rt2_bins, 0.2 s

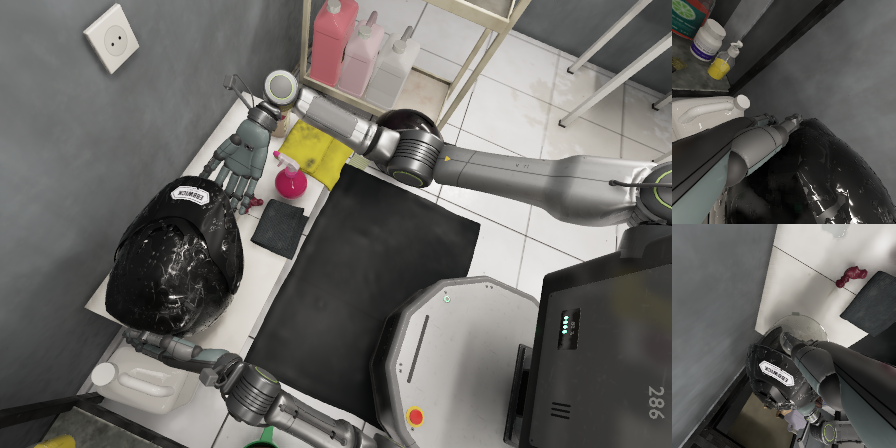R 830 -68 562, 13 96 24, 5 23 -97, 37, tips 66 124 88, 31 167 120, 6 189 113, -21 172 116, -47 146 101. L 790 158 437, 68 -72 -13, -62 -66 42, 45, tips 83 -103 103, 39 -160 125, 7 -172 132, -26 -162 126, -56 -136 110. Camera 542 159 1166, 2 -40 -92, -91 -38 14

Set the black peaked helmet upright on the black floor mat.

0 129 128 142 128 128 128 206 128 128 128 128 128 128 128 128 128 128 128 128 128 128 128 128 128 142 128 128 128 144 128 128 128 128 128 128 128 128 128 128 128 128 128 128 128
